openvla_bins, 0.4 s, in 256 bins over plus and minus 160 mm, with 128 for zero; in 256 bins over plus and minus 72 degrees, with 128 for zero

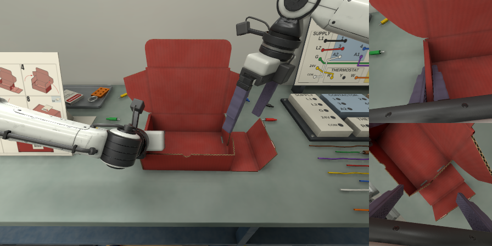R 157 -13 454, -15 77 63, 76 -31 57, 124. L -114 40 577, 1 -2 100, 100 0 -1, 10. Base. Head 0 42. Camera 434, 0 -75 -67

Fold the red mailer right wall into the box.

144 123 124 122 161 168 248 128 128 128 128 128 128 19 128 128 128 128 128
